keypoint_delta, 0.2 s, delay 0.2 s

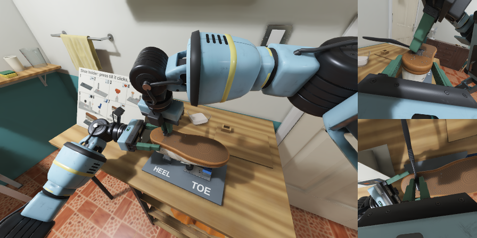R -39 288 302, 7 97 25, 92 3 -38, 12. L -66 326 295, 99 1 -14, -14 2 -99, 76. Base. Camera 467, 0 64 77, 100 0 0

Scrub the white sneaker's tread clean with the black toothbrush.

R506501510511501496490500504 L500500500502500510499500491 B500500500
